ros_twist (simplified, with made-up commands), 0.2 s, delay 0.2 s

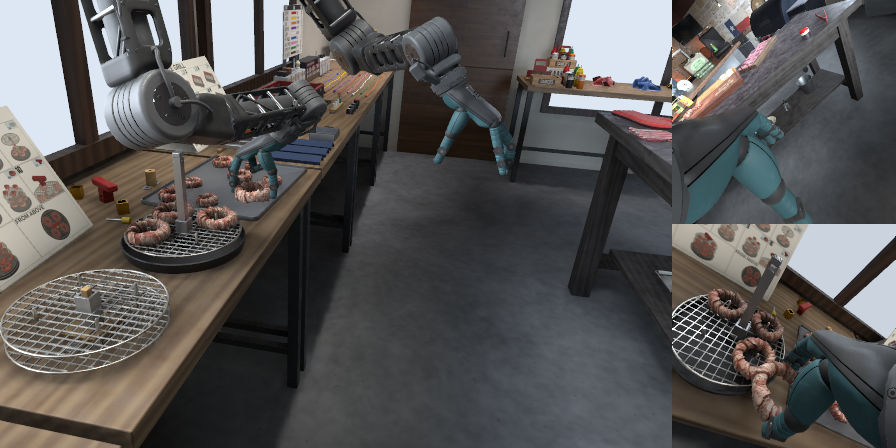R 119 30 974, -1 1 -100, -100 -1 1, 75, tips 15 3 125, 23 94 126, 6 92 125, -10 44 55. L 561 45 1102, 0 0 -100, -100 0 0, 96, tips 15 12 123, 21 -106 124, 4 -106 125, -13 -107 122. Base. Camera 642 -867 1368, -31 85 -42, 93 37 5

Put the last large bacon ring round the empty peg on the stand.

right_twist: {linear: {x: 0.083, y: -0.120, z: 0.031}, angular: {x: -0.02, y: 0.02, z: 0.64}}
right_gripper: {position: 0.060}
right_thumb: {thumb_x: 0.000, thumb_y: 0.000, thumb_z: 0.000}
right_index: {index_x: 0.000, index_y: 0.000, index_z: 0.000}
right_middle: {middle_x: 0.000, middle_y: 0.000, middle_z: 0.000}
right_ring: {ring_x: 0.000, ring_y: 0.000, ring_z: 0.000}
left_twist: {linear: {x: 0.000, y: 0.000, z: 0.000}, angular: {x: 0.00, y: 0.00, z: 0.00}}
left_gripper: {position: 0.096}
left_thumb: {thumb_x: 0.000, thumb_y: 0.000, thumb_z: 0.000}
left_index: {index_x: 0.000, index_y: 0.000, index_z: 0.000}
left_middle: {middle_x: 0.000, middle_y: 0.000, middle_z: 0.000}
left_ring: {ring_x: 0.000, ring_y: 0.000, ring_z: 0.000}
cmd_vel: {linear: {x: 0.000, y: 0.000}, angular: {z: 0.00}}
